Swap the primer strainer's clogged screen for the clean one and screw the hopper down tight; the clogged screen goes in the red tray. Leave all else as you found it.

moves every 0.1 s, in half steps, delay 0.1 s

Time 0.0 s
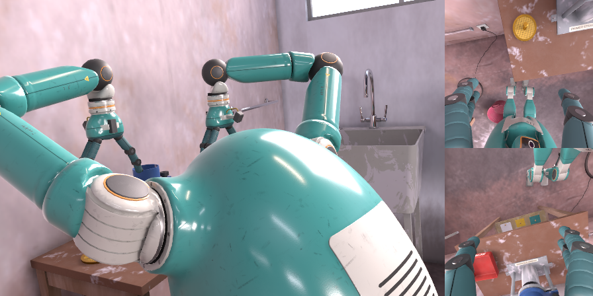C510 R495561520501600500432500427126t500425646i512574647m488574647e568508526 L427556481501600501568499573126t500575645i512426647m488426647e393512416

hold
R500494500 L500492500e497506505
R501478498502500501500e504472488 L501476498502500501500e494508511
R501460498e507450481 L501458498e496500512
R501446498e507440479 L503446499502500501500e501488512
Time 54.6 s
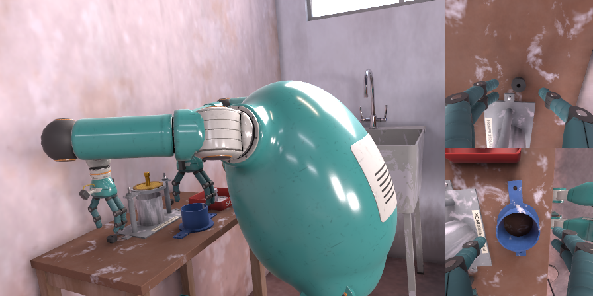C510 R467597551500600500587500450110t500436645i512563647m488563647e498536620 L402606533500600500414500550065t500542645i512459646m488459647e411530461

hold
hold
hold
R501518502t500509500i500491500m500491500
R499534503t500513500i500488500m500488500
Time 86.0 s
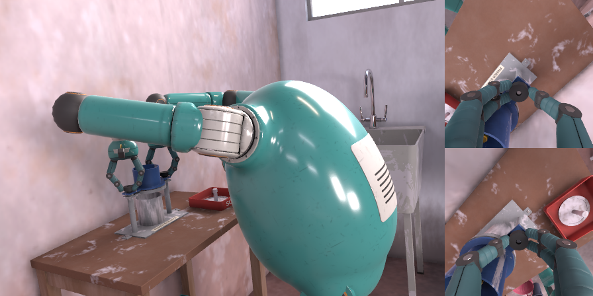C510 R440582586500600500593500536022t500479644i512518645m488518646e505530625 L417581548500600500401500486023t500522645i512482646m488482646e414517474

Li500521491m500522490
R503498501500518500500t500529485i500478491m500477490 L502498499500518500500t500470485i500522491m500523490
R503498501499550498500 L502498499500550500500
R503498501499572498500 L502498499500572500500
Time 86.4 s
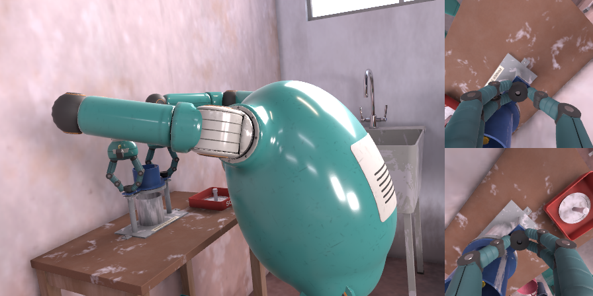C510 R440582586500600500595500531020t500480644i512517645m488518646e505530625 L417581548500600501400500491021t500520644i512482645m488482645e414517474

R503498501500580500500 L502498499500578500500
R502498499500562500500 L502498499500562500500
R502498499500532500500 L501498497498532501500
L501498497i500524490m500521491
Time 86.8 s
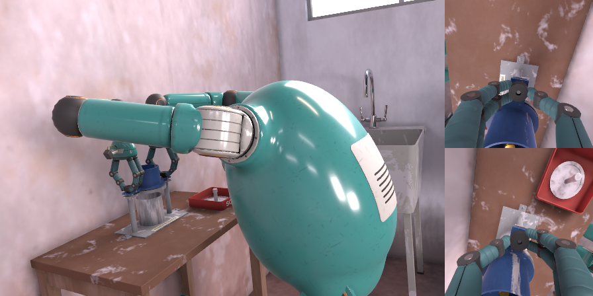C510 R440582586500600500598500480021t500480644i512517645m488518646e505530625 L417581549501600500409500542020t500520644i512481646m488484645e414519474

hold
hold
L501498497500534500500
L501498497500568500500
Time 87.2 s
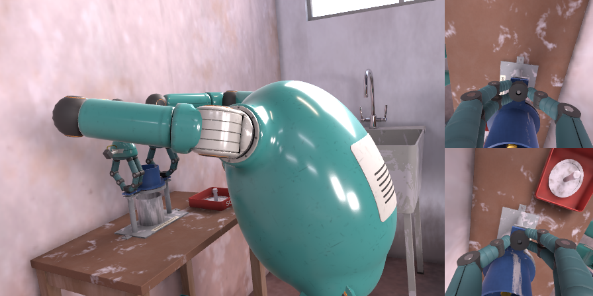C510 R440582586500600500598500479021t500480644i512517645m488518646e505530625 L417581549500600500411500546020t500520644i512481646m488484645e414519474

L500498496500580500500e500500496
L498498497500576500500
L498498497500550500500m500518492
hold
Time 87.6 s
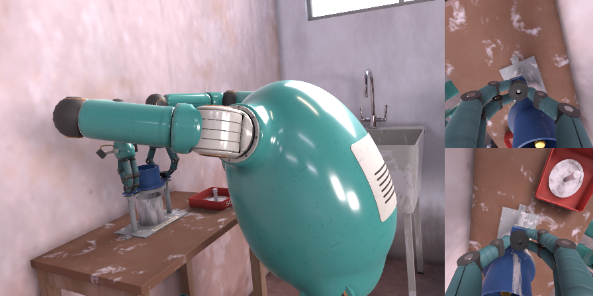C510 R440582586500600500598500479021t500480644i512517645m488518646e505530625 L418581549500600500446500584019t500520644i512481646m488486645e414520475

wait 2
Rt500516494i500489496m500488496 Lt500484494i500513495m500509496
Rt500501500i500499500m500499500 Lt500500501i500501500m500501500
Rt500499500i500501500m500501500 Lt500501500i500499500m500499500
R500500500t500498500i500502500m500503500 Lt500502500i500498500m500497500
Rt500498500i500504500m500504500 L495500496t500503499i500497500m500496500
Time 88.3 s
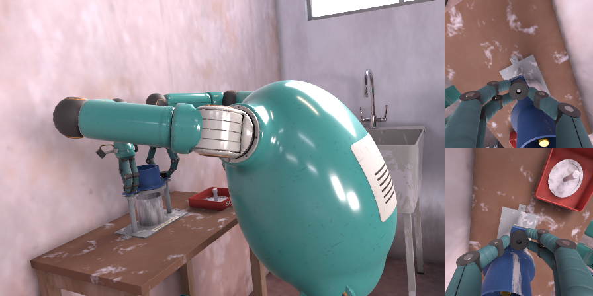C510 R441581586500600500598500479023t500478645i512518646m488519646e505530625 L418581549500600500449500586022t500522645i512479646m488485645e414520474

Rt500494500i500508500m500508500 Lt500507499i500493500m500489500
Rt500492500i500510500 Lt500508500m500487500
Rt500495500i500507500m500506500 Lt500505501i500495500m500487501
Lt500501501m500494501
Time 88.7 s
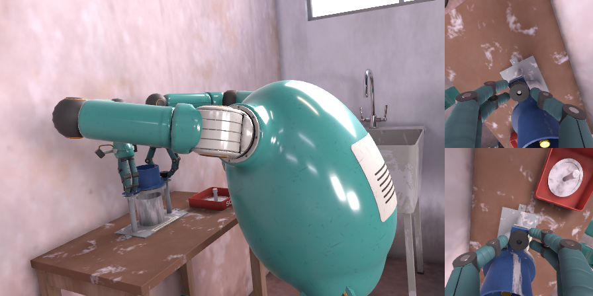C510 R441582586500600500597500478034t500473645i512524646m488524646e505530625 L417581548500600500450500587033t500527644i512475646m488478646e414520474

Lm500499500
R500486500 L500488500m500501500
R500464500e502474499 L500466500
R503438501 L501438497
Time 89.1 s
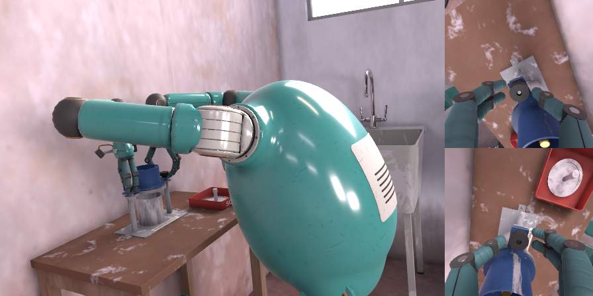C510 R441581586500600500597500478042t500470645i512529646m488529646e505530625 L417580548500600500450500587042t500530645i512471646m488470646e414520474

R509418499 L505416492
R529420501 L514418473
R561438504 L525438442
R581458506 L532460426
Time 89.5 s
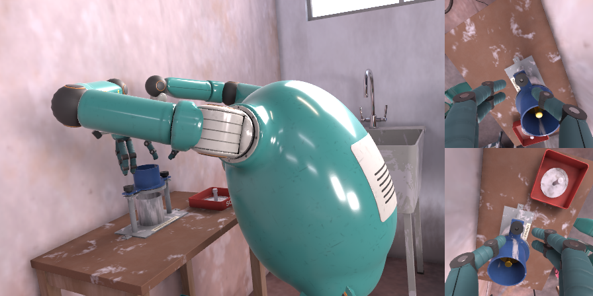C510 R443565586500600500597500477042t500470645i512529646m488529646e507521625 L418565546500600500450500587041t500530645i512471646m488471646e415512471

R577474507499500498500 L532476431
R560486505 L525486445
R540492504e533492515 L516492464
R523496502e519492507 L509494480
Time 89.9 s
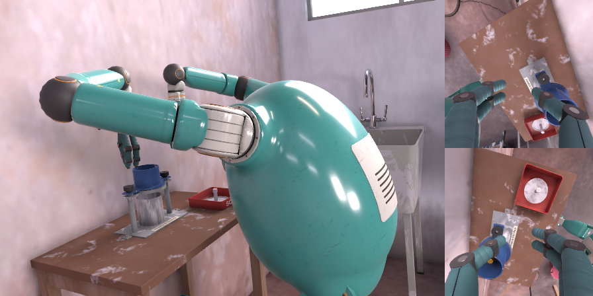C510 R459558588500600500597500477042t500470645i512529646m488529646e518518632 L425558531500600500450500587041t500530645i512471646m488471646e415509458

Re508492502
L499500498
hold
hold
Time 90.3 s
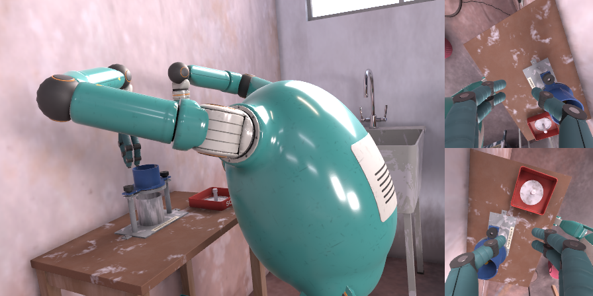C510 R462558588500600500597500477042t500470645i512529646m488529646e521517632 L426557529500600500450500587041t500530645i512471646m488471646e416508455

hold
hold
hold
hold
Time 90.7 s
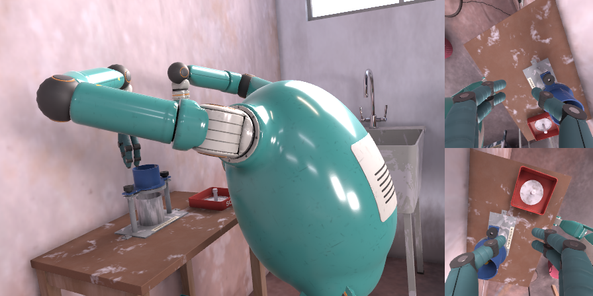C510 R462558588500600500597500477042t500470645i512529646m488529646e521517632 L426558529500600500450500587041t500530645i512471646m488471646e416508456

hold
hold
hold
hold
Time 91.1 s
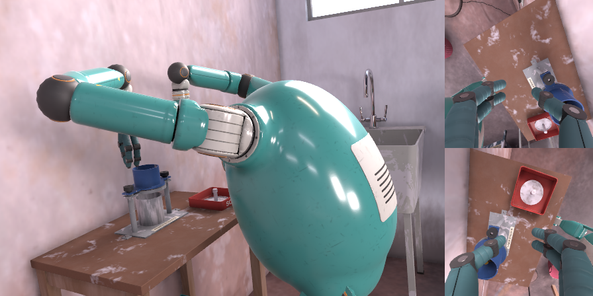C510 R462558588500600500597500477042t500470645i512529646m488529646e521517632 L426558529500600500450500587041t500530645i512471646m488471646e416508456

done
